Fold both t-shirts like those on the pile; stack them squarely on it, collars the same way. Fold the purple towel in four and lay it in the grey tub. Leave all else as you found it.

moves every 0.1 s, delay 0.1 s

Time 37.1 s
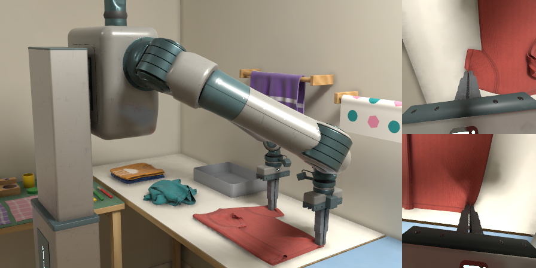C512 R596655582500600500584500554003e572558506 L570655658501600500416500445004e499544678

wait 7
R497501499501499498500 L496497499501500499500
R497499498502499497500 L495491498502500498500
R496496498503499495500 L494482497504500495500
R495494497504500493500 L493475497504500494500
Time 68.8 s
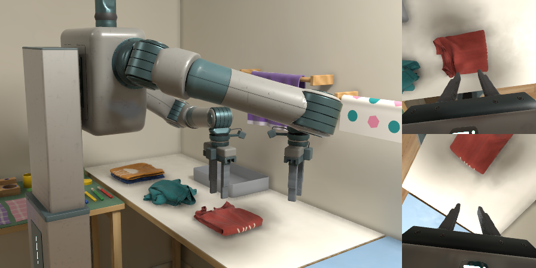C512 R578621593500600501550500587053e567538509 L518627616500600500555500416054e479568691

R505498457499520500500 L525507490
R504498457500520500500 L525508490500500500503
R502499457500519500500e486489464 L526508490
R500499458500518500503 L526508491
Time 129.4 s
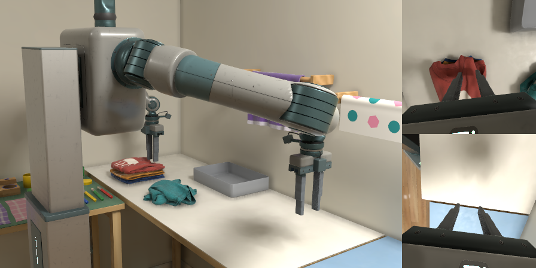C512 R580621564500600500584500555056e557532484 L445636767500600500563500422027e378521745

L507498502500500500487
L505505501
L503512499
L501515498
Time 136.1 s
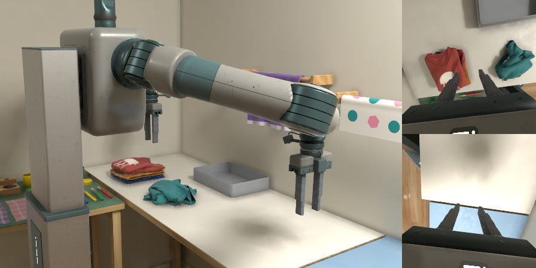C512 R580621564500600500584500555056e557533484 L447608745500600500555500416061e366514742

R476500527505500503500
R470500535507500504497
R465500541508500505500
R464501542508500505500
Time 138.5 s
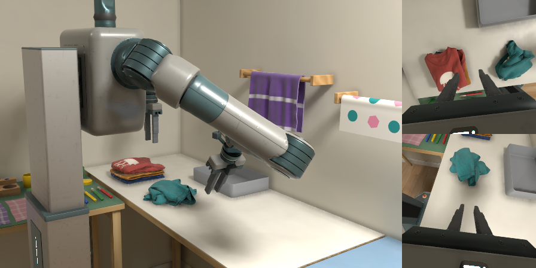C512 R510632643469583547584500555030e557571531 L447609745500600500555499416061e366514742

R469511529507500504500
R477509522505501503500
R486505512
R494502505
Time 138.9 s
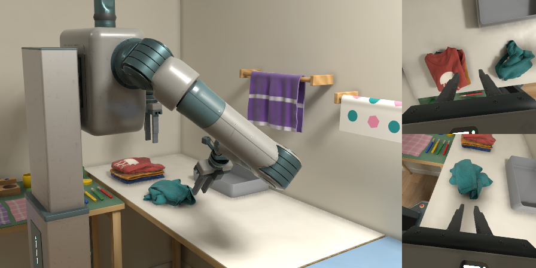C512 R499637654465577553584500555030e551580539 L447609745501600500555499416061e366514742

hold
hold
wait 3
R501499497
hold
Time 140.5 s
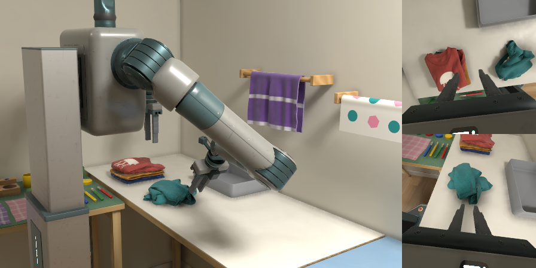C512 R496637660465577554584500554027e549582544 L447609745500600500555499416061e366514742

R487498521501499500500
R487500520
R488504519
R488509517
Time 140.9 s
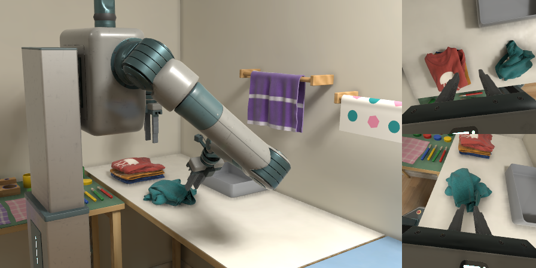C512 R492637667465576554583500555027e547584552 L447609745500600500555499416061e366514742

R489514515
R490517512
R492515509
R495512506
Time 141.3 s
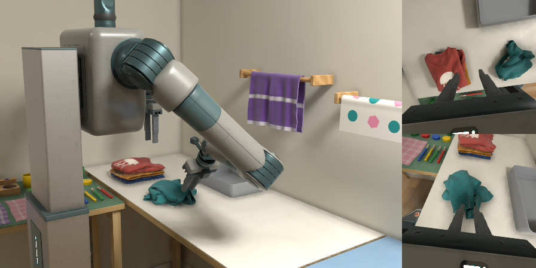C512 R488641674464576554583500555027e543587558 L447609745500600500555499416061e366514742

R497507503
hold
hold
hold
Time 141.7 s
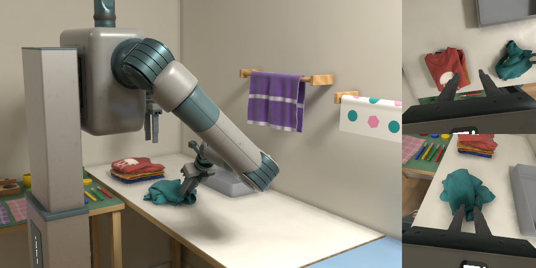C512 R487645675464576554583500555027e541588560 L447609745500600500555499416061e366514742

R500501500
R499503501
R499505502
R499505501500501500500
R499505501500501500497
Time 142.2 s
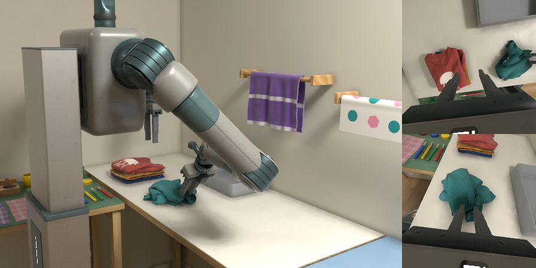C512 R487646676464576554583500555027e541589560 L447609745501600500555499416061e366514742

R498505501500501500509
R499503501
hold
hold
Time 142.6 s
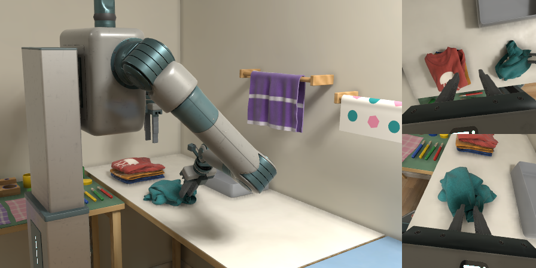C512 R486648677465576554584500554026e539590561 L447609745500600500555499416061e366514742

hold
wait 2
R500499499500500500493
R500499499500500500490
R500500499500500500494
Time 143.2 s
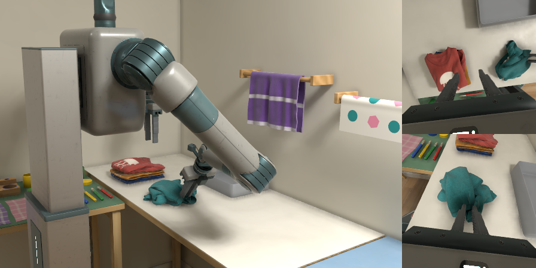C512 R486648677465577554584500554016e539590561 L447609745500600500555499416061e366514742

R499500499500499500492
hold
R500499499500500499495
R500499499
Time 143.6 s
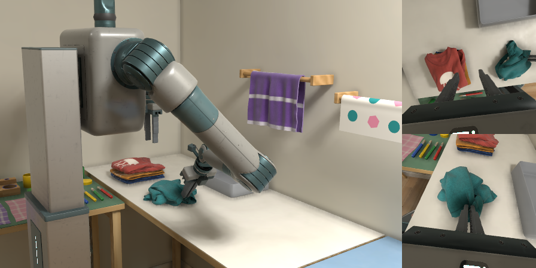C512 R486648677465577554584500555002e539589561 L447609745500600500555499416061e366514742

R500499499500500500500
hold
hold
hold
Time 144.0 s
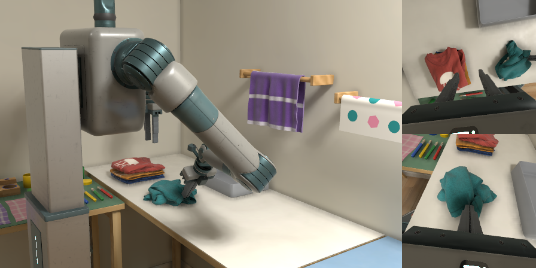C512 R486648677465577554584500555002e539589561 L447609745501600500555499416061e366514742

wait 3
R500495498
R501491497
R502485496
R502481495
R502477494
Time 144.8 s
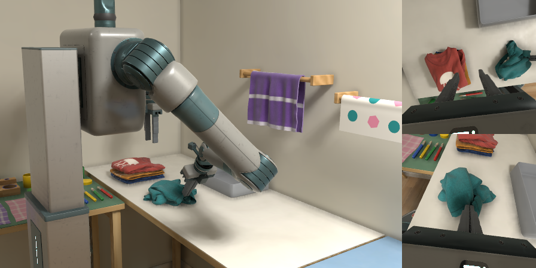C512 R487646677465577554584500555002e540589561 L447609745500600500555499416061e366514742

R503477494
R503476494
R503477494
R503477494
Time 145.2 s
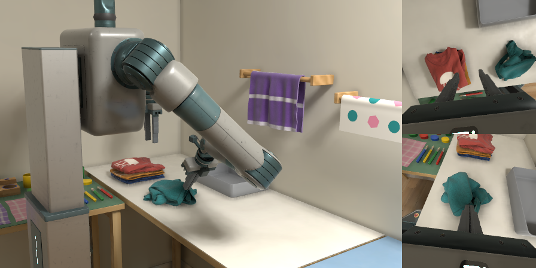C512 R488638675465577554584500555002e543586560 L447609745501600500555499416061e366514742

R503477494
R503480495
R502485495
R500491497
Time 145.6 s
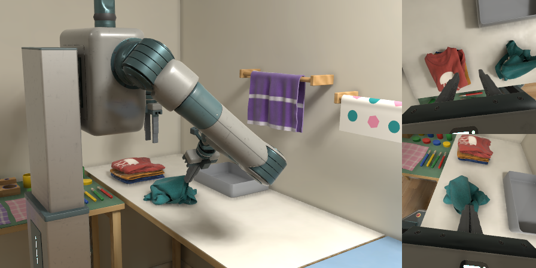C512 R489630673465577554584500555002e546583559 L447609745500600500555499416061e366514742

hold
R500498499
hold
hold
hold
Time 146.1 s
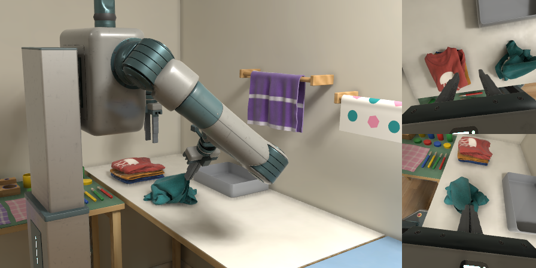C512 R489629673465577553584500555002e547582559 L447609745501600500555499416061e366514742

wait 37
R501491497501500500500 L500496498499499499500
R502481495 L500493497497498498500
R505468492502500501500e513485497 L501488495495497496500
R506459490502500501500e516481496 L502485492494496494500
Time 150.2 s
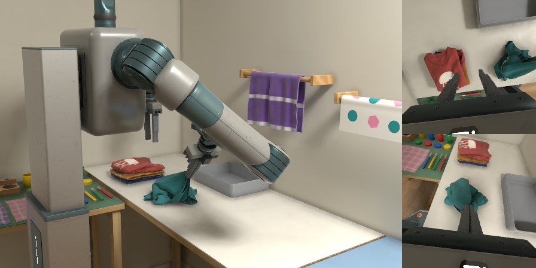C512 R490625672465576554584500555002e548581558 L447607745502600498556497417061e365514741

R508455489502500501500e518478494 L503483491493495493500
R508453488502500502500 L503482490493495493500
R508452488502500502500 L503481489492495493500
R509453488502500502500 L503481488492495493500
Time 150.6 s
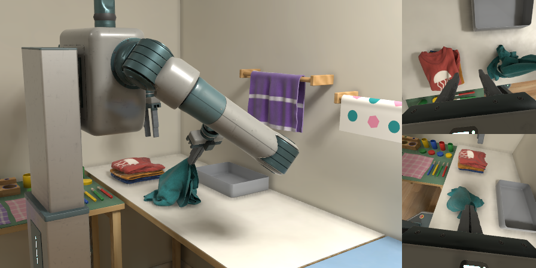C512 R493610669464574556584500554002e554574556 L448602742510599490560486421061e360514739

R509453488502500502500 L504480487492495493500
R509454487503500502500 L504480487492495493500
R509453487 L504479486492495493500
R509454486503500501500 L504478485491494493500
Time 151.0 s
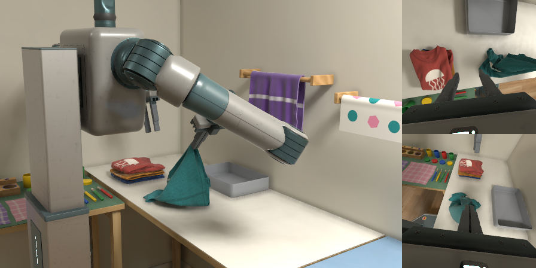C512 R496593665463572558584500554002e559567553 L449595738519596481563473427061e354514737

R511454486502500502500 L504477484490492493500
R511456485502499502500 L504477484489489493500
R512457485502499502500 L504477482488487494500
R512457484 L505476480488487494500
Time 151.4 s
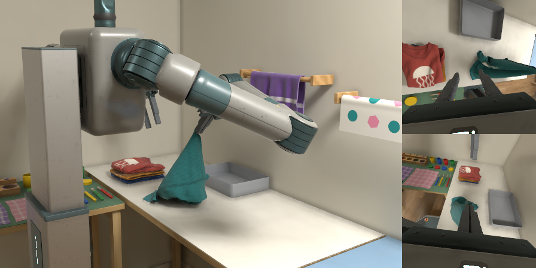C512 R500578660461570560584500554002e564558549 L451588733530591473567460438061e349514734

R512457484502500501500 L505475478488487494500
R513457483502500501500 L505474477488487494500
R513458483502500502500 L505474476487486494500
R513459483502500502500 L505474476487486494500
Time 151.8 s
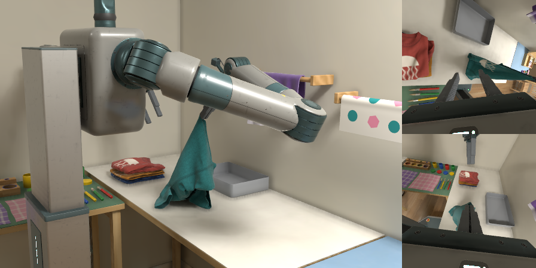C512 R504563655461568562584500554002e568549544 L453580726541585466573447456061e343515730

R512461484502500502500 L505475476487486494500e484508487
R511462485502500501500 L505476476488487494500
R510465486502500501500 L506477476488487494500
R509467487502499501500 L505479477487487494500
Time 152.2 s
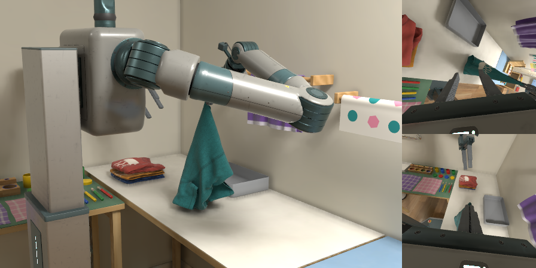C512 R509550650459566563584500554002e571541539 L455571718553576462574437478061e337517726

R508470488502499501500 L505481478486487495500
R506471489502500501500 L505483479485489496497
R505473490502500501500 L505483480484491498500
R505474491502500502500 L505484481482493499500
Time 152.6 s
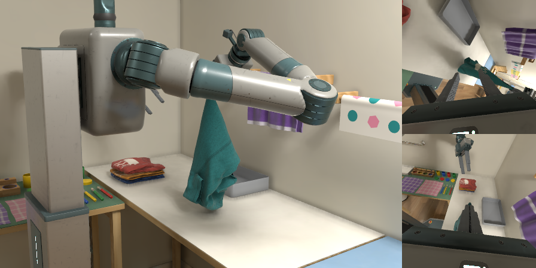C512 R511539646459564564584500554002e572535535 L457565711563566458572431500057e331519721

R505474491 L505484482482494500500
R505475491502500501500 L505485482482494500500
R504475491 L504485482482494501500
R504476491502500501500 L504485481481494500500
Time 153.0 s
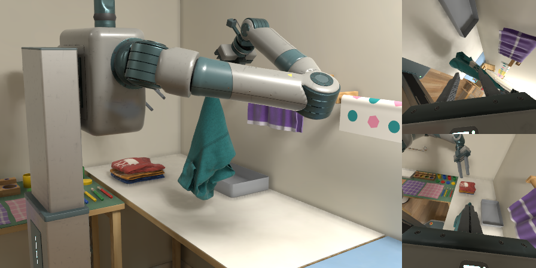C512 R513531643458563566584500554002e573531532 L458560705566556450572433520058e331519721

R504477491 L504486481481494500497
R504479492 L504487482482494500500
R504479493502500501500 L504487483482494500500
R503479493 L504487483482494500500
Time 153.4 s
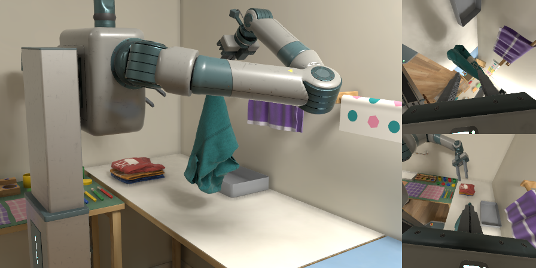C512 R515523641457561566584500554002e573527530 L460555699570545444570441540055e330519720

R503481493502500501500 L504488483482493500500e497507496
R502482493 L504489483482493501497e498505497
R502483494502500501500 L504490483482494500500e497505497
R501484495 L504490484481494500500e498502498
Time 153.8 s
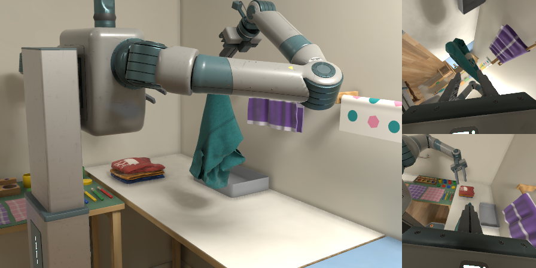C512 R516517639457560568584500554002e573524529 L462552694574532442566452558052e328521718

R502486496502500501500 L504492485481494500500e497506497
R501488497 L504492485482494501500e497506497
R501491497501500501500 L503494487485495500500e499505498
R500493497501500501500 L502495490489496500500e498503498
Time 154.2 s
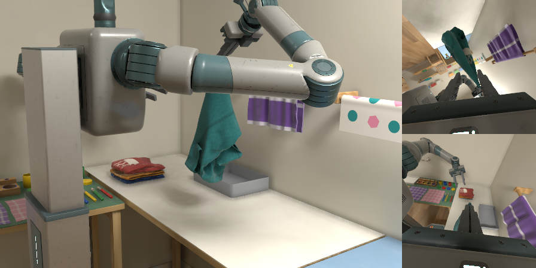C512 R517512638456558569584499554002e573522528 L463549689579520441562467571052e327523717

L501497494494497500500
hold
R499499499 L500499498
hold
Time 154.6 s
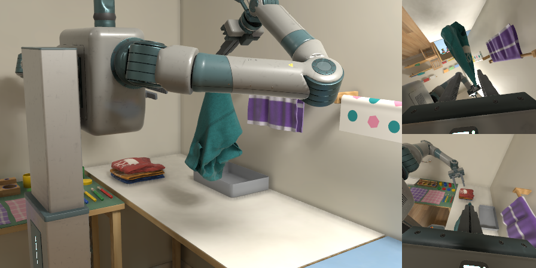C512 R517511638456557569584500554002e573522528 L464548687580515443559473576052e326524716

hold
hold
hold
hold
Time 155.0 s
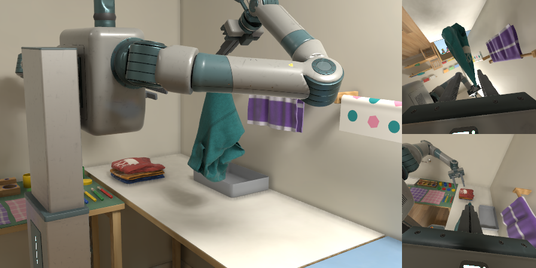C512 R517511638456557569584500554002e573522528 L464548687580515443559473576052e326524716

hold
hold
hold
hold
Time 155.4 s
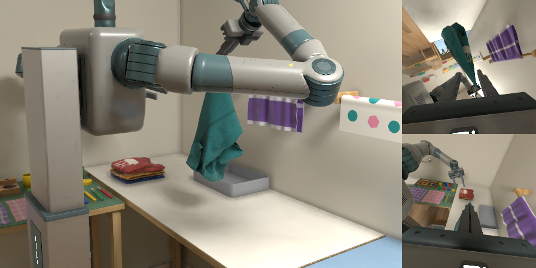C512 R517511638456557569584500554002e573522528 L464548687580515443559473576052e326524716

hold
hold
hold
hold
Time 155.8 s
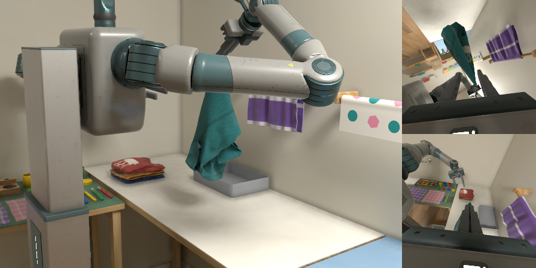C512 R517511638456557569584500554002e573522528 L464548687580515443559473576052e326524716

hold
hold
hold
hold
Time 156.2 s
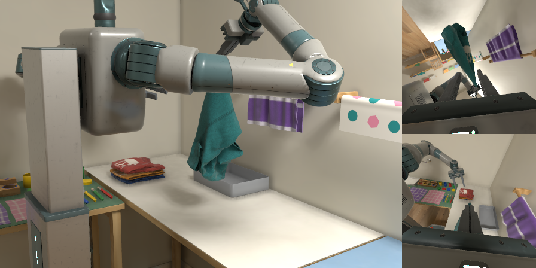C512 R517511638456557569584500554002e573522528 L464548687580515443559473576052e326524716

hold
hold
hold
hold
hold
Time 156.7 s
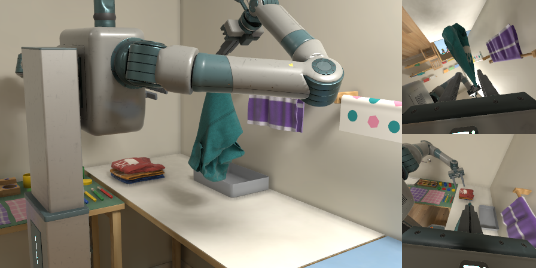C512 R517511638456557569584500554002e573522528 L464548687580515443559473576052e326524716

hold
hold
hold
hold
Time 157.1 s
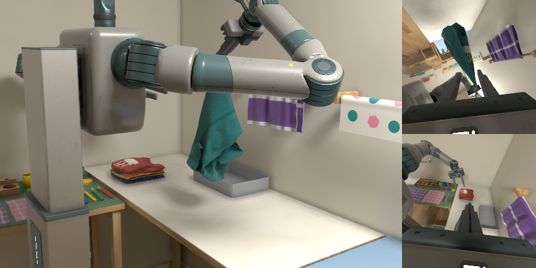C512 R517511638456557569584500554002e573522528 L464548687580515443559473576052e326524716

hold
hold
hold
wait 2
B500493500
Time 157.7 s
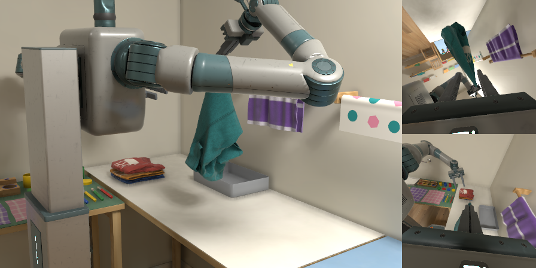C512 R517511638456557569584500554002e573522528 L464548687580515443559473576052e326524716

B500479500
B500463501
B500450501
B500443500
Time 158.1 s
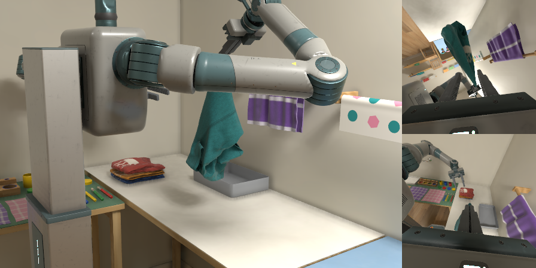C512 R520511634456558569584500554002e578522521 L467549683581515443559473576052e330523710

B500440500
B500445500
B500454501
B500467501
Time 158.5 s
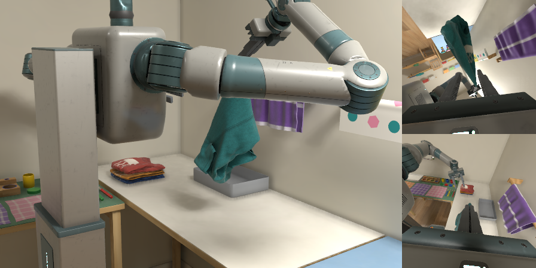C512 R535511611455557569584500554002e591522502 L481548660580516443559472576052e343524690

B500483500
hold
hold
hold
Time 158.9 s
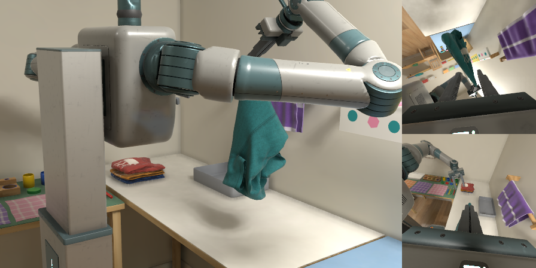C512 R539511604455557569584500554002e596522495 L486548653581516443559472576052e348524682

hold
hold
hold
hold
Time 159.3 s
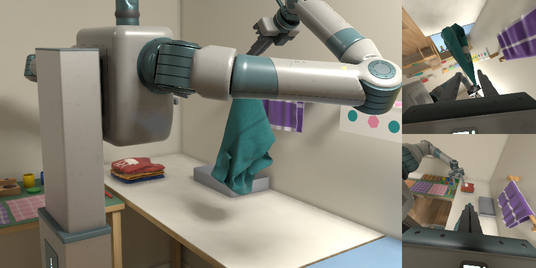C512 R538511605456557569584500554002e595522495 L485548654581515443559473576052e348524682

hold
hold
hold
hold
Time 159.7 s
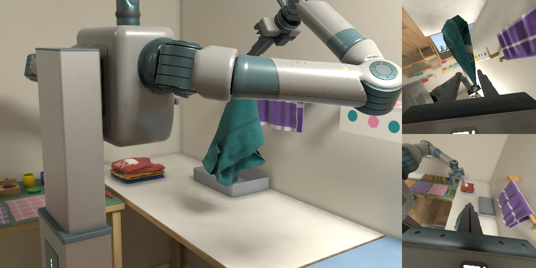C512 R538511605455557569584500554002e596522495 L485548654581515443559473576052e348524682

R501500498499502501500 L501499498500500501500
R502502498497505502500 L502500498501500502500
R503503499494509503500 L503501499501500503500
R503504499493511503500 L504502499501500503500
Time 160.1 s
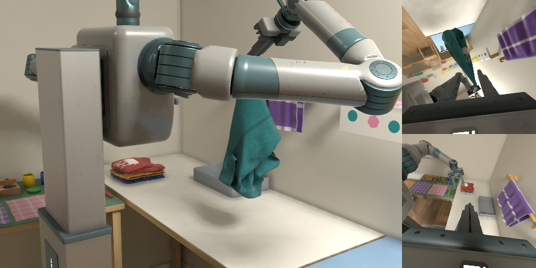C512 R539511605456558569585501553002e596521495 L486549654580516443559473576052e348523683

R503505500492513503500 L504503499501500504500
R504506500491513504500 L504503500502500505500
R504506500491513504500 L505503500502500505500
R504505500491513504500 L505503500502499505500
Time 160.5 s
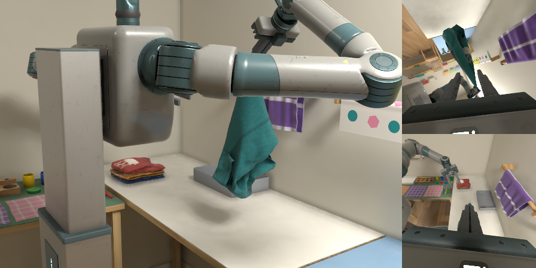C512 R540513606464563569592509539002e596517495 L487550654580521443561475576052e350521685

R504505500491514504500 L505503499501499505500
R504505500491514504500 L505503499501499505500
R504505499491514504500 L505503499501500504500
R504506499491513504500 L505503499502500504500
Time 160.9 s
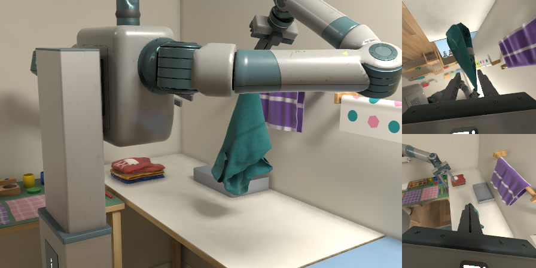C512 R542516606472569567596518522002e596512497 L489551655579526444561478576052e352519687

R504506500491513504500 L505502499502500504500
R504505500491513504500 L505503499502500505500
R504505500491513504500 L505503499502500505500
R504505500491514504500 L505503499501500505500
